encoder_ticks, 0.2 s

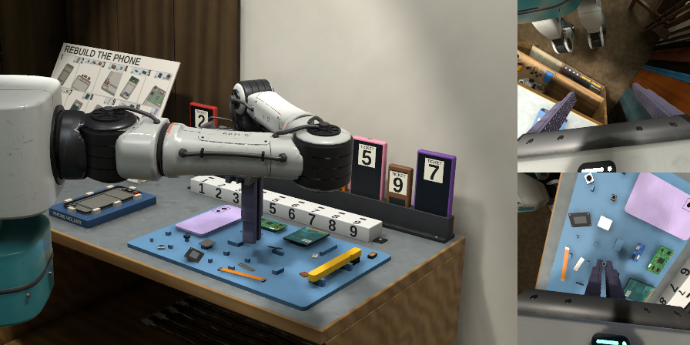R joints 98 101 -94 123 -89 94 -42, 298 -456 46, 1 0 -100, 90 -43 1, 9. L joints 116 45 -88 121 -64 97 -102, 337 159 181, 0 0 -100, 0 100 0, 128. Torso joints 264. Camera -1168 -424 639, 95 -3 -31, -3 -100 1
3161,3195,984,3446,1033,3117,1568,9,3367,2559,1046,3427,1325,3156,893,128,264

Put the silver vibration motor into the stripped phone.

3165,3118,1010,3455,1059,3138,1666,6,3367,2559,1046,3426,1324,3156,893,128,264
